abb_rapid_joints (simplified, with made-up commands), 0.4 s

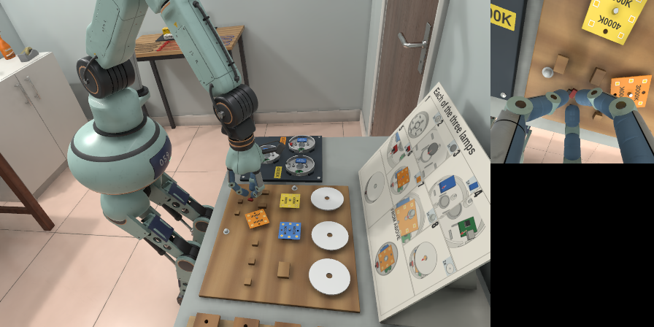R joints 24 31 111 7 31 69, 401 -189 44, -1 1 -100, -15 -99 0, 10, tips 0 -13 146, 11 6 146, -11 7 146. Torso joints 264. Base. Camera 596 -784 617, -25 75 -61, 97 20 -14
MoveAbsJ [24.0,31.3,110.8,6.9,30.8,69.0], v10, fine, tool0;
g_MoveTo 10.1;
Set_thumb [0.0,-13.3,146.3];
Set_index [11.2,6.4,146.4];
Set_middle [-11.2,6.6,146.2];
Set_torso [264.1];
Set_base [0.0,0.0,0.0];

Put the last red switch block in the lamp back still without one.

MoveAbsJ [24.2,31.7,111.3,7.2,29.9,72.9], v20, fine, tool0;
g_MoveTo 10.3;
Set_thumb [0.0,-13.8,146.0];
Set_index [11.7,6.6,146.5];
Set_middle [-11.2,6.7,146.3];
Set_base [0.1,-0.2,0.0];
